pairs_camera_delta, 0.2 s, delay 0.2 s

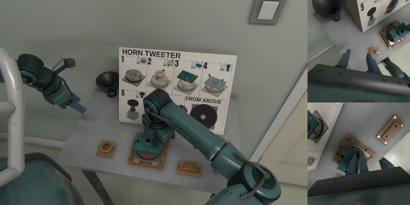R 17 139 738, 4 67 74, 61 57 -55, 7. L -256 6 731, 35 46 82, 55 61 -58, 47. Base. Camera 709, -5 -67 -74

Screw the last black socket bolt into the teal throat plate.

R: position x=+1 y=-1 z=+0 rotation rx=+2.8 ry=+37.5 rz=+41.3 grip=-7 | L: position x=+0 y=+0 z=+0 | base forward=+0 left=+0 turn_left=+0.0
